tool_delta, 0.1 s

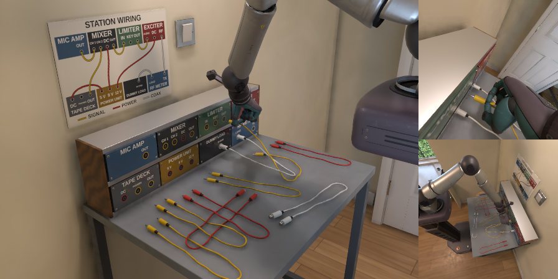R 84 470 1158, -19 97 15, 63 0 78, 0, tips 18 38 106, 19 53 108, 6 46 63, -10 43 55, -22 42 50. Base. Camera 594, -1 41 91, 100 3 0

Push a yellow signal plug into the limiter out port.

R507499499497501507500t502510494i502490494m500500500r500500500l501500500 B500500500
